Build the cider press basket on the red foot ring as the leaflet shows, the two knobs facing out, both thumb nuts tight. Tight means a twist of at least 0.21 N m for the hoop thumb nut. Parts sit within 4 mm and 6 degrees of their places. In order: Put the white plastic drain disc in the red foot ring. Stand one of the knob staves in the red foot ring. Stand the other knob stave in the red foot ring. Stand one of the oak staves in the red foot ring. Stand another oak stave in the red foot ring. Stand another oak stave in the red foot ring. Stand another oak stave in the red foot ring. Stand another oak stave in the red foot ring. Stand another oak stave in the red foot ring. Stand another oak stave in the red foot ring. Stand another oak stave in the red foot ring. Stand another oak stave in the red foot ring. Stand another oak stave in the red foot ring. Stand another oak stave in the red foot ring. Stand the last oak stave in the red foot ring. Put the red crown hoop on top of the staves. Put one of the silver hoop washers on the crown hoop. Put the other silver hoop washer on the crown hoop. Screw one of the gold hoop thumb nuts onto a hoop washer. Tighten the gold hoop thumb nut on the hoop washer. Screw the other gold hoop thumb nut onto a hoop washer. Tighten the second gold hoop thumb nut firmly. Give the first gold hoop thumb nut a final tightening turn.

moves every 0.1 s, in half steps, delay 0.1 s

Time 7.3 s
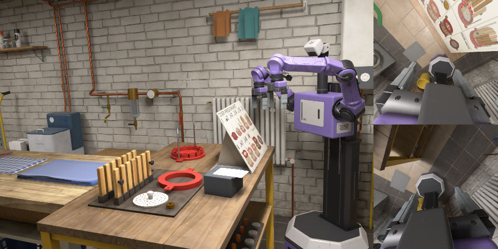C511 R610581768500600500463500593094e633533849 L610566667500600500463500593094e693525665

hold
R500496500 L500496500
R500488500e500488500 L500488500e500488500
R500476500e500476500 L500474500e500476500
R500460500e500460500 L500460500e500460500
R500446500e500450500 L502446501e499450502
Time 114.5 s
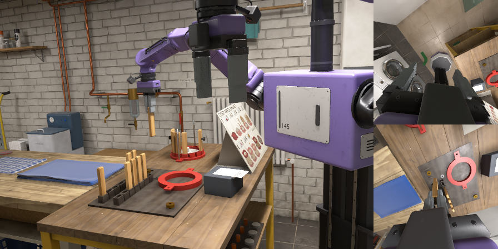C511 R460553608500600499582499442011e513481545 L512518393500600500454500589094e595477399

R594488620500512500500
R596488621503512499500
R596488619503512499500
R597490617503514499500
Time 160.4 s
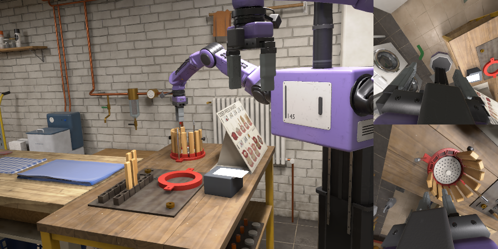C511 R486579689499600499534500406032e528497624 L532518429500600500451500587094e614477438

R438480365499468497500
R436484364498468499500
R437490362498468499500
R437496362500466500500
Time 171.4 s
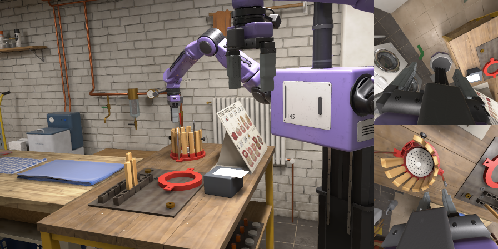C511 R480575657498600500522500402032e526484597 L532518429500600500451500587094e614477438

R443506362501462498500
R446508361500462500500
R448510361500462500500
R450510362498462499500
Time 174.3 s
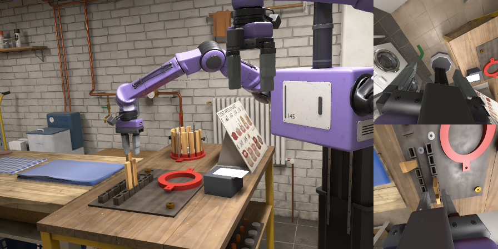C511 R443585557500600500592500462032e521499556 L532518429500600500451500587094e614477438

R500556500
R500558500
R500548500
R500530500
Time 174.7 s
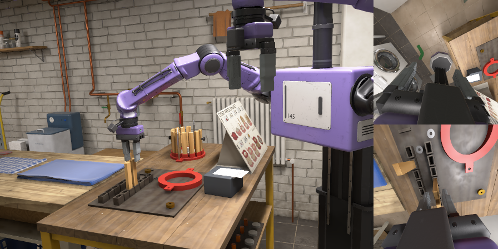C511 R443592557500600500592500462032e519502555 L532518428500600500451500587094e614477438

hold
hold
hold
R502500501500500500468
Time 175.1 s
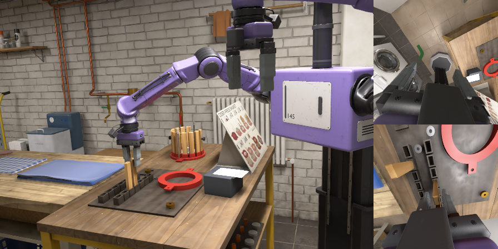C511 R443596557500600500592500462032e518504555 L532518429500600500451500587094e614477438

hold
hold
hold
R500496500
R500482500
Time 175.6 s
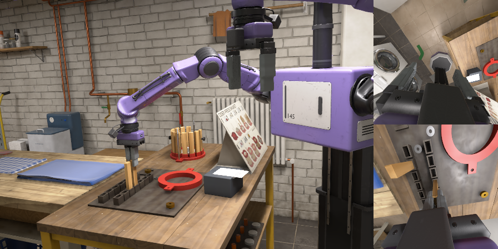C511 R443596557500600500592500462011e519504555 L532518429500600500451500587094e614477438

R500460500
R501424504500498500500
R504396514500496500500
R514392547500486500500
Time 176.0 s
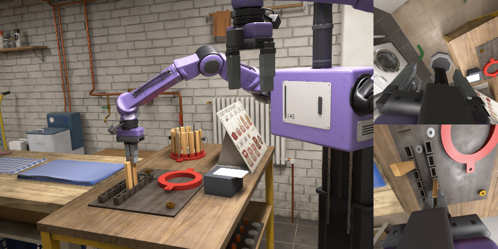C511 R443591557500600500592500462011e520501555 L532518429500600500451500587094e614477438

R526406584500478500500
R535424614500470500500e530434545
R538436632500466500500
R540442637501462498500
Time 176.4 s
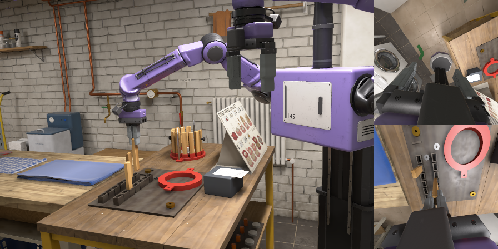C511 R446576566499600499596501471011e524490560 L532518428500600500451500587094e614477438

R541444639501462498500
R544446638501462498500
R546446637501462498500
R549446635500462500500
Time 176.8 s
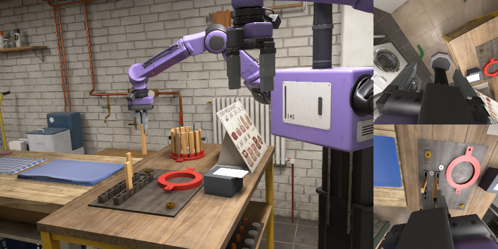C511 R452567588499600499600500491011e529482570 L532518429500600500451500587094e614477438

R551444636500462500500
R553444635502462501500
R553446635503462499500
R555454635503464499500
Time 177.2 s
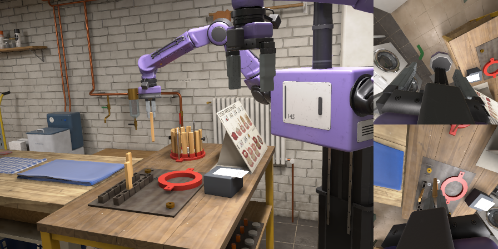C511 R460558609499600499599501512011e535475582 L532518429500600500451500587094e614477438

R557462636501464498500e527486559
R561474637500464500500e516492541
R565482638500462500500e503500524
R569488638500462500500e493506517
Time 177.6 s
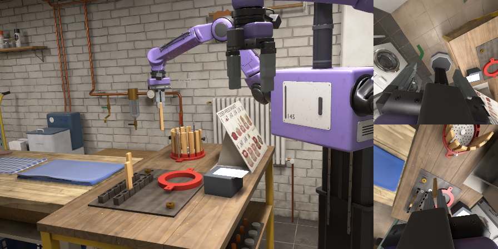C511 R469551630500600499595501531011e539472592 L532518429500600500451500587094e614477438

R570490636502462501500e490510524
R572494635502462501500e486516529
R574498635502462501500e484520537
R577508632503462499500e480524542
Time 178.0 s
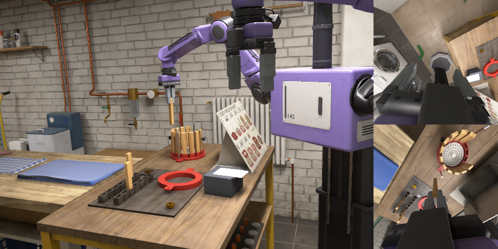C511 R480550652499600499587501550011e538473596 L532518428500600500451500587094e614477438

R580518631503462499500e485524554
R581524627503462499500e487528561
R583528627502462501500e489532568
R582530625502464501500e488540570
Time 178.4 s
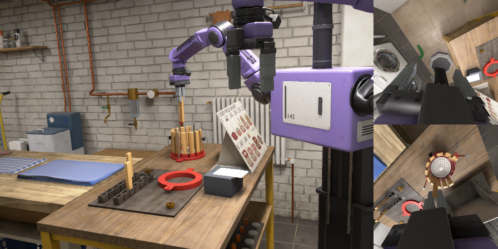C511 R492552672500600499575501567011e536477604 L532518429500600500451500587094e614477438

R578532617502466501500e486546569
R559538590502474501500e481544553
R538540558502482501500e483536534
R519530527
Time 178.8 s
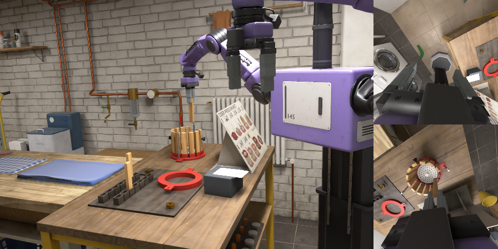C511 R504557691500600499561501579011e534483615 L532518429500600500451500587094e614477438

R506518508
R502506501
hold
hold
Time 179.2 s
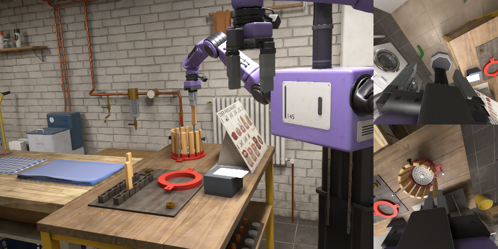C511 R506561694499600500558501582011e533486617 L532518429500600500451500587094e614477438

hold
R497512501
R496526501499500497500
R494554498
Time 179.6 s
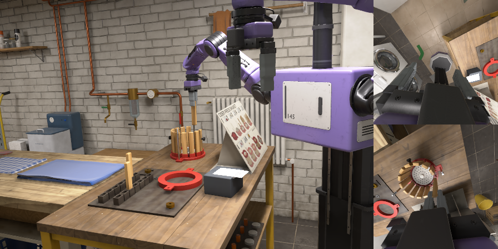C511 R506561694499600500558501582011e533486617 L532518429500600500451500587094e614477438

R496582499
R498608499
R500620500
R500614500
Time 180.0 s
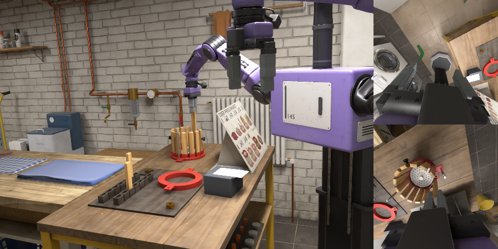C511 R505572694501600499558501582011e531490619 L532518429500600500451500587094e614477438

R503600499501500498500
R501578498e483536513
R501560498
R500546500
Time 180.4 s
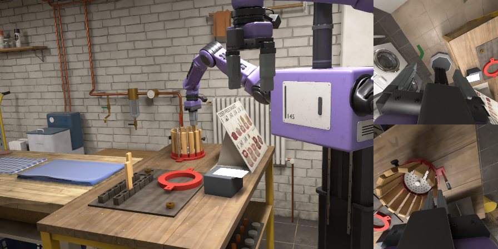C511 R506588694501600499558500582011e528496623 L532518429500600500451500587094e614477438

R500536500
R502524501
hold
hold
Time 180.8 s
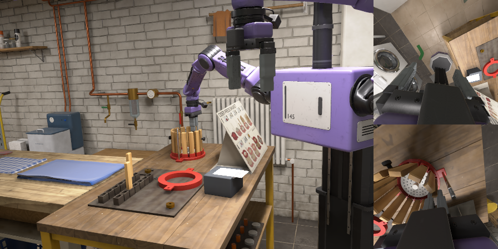C511 R506595694502600499558500582011e527500624 L532518429500600500451500587094e614477438

hold
R500504500
hold
R499502502500500500500
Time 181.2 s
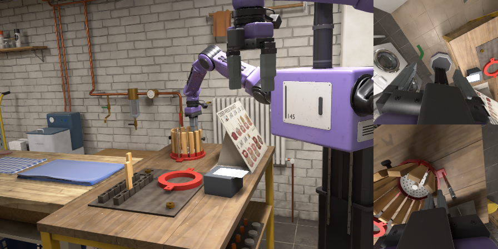C511 R506595694501600499558500582011e527500624 L532518428500600500451500587094e614477438

hold
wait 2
R500502500500500500521
hold
R500500500
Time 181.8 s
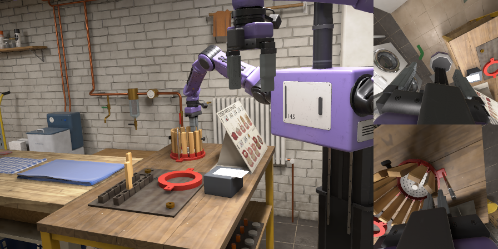C511 R506595694501600499557500582029e527500625 L532518428500600500451500587094e614477438

hold
hold
R500486500
R500470500
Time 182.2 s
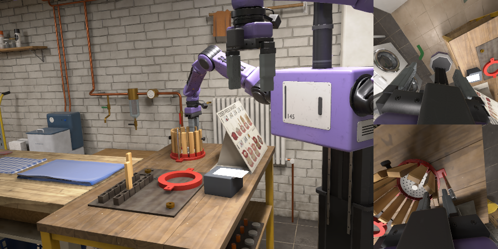C511 R506595694501600499557500582032e527500624 L532518429500600500451500587094e614477438

R499434497500502500500
R496400492
R481394467500512500500
R461412433500522500500
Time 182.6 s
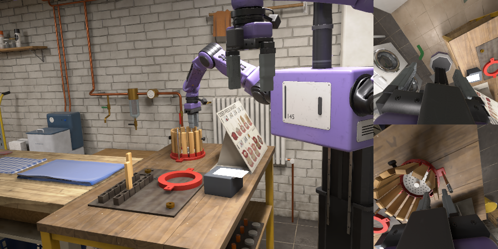C511 R505588694501600499558500582032e528496622 L532518429500600500451500587094e614477438

R440442399500534500500
R427466380500540500500e474470399
R422480370500544500500
R421488367500544500500
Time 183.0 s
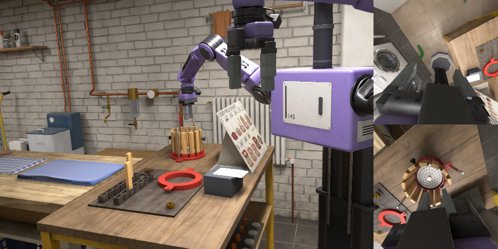C511 R498576682501600500569500572032e526488610 L532518429500600500451500587094e614477438

R419492365498544499500
R421494366498546499500
R421498366498546499500e486504407
R419502367500546500500e488510408
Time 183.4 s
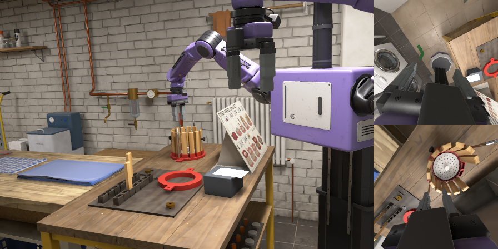C511 R485574661500600500584500554032e523486594 L532518429500600500451500587094e614477438

R419506367500544500500e488516412
R419508367500544500500e490518419
R419510367497544501500e492522426
R421512367497544501500
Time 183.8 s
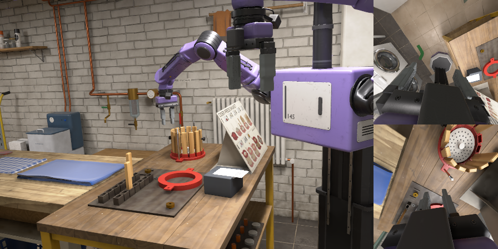C511 R472574641501600500595499531032e521488580 L532518429500600500451500587094e614477438

R421516367497544501500
R421516367500544500500
R421516367500546500500
R421516367500546500500e491540451
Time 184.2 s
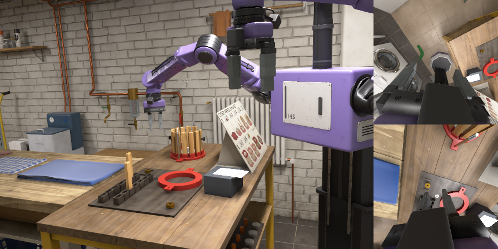C511 R460576620500600500600500508032e520492570 L532518429500600500451500587094e614477438

R421514367499546502500e486544458
R421516367499544502500e484548463
R422516370499544502500e481550473
R425520375498542499500e478556484
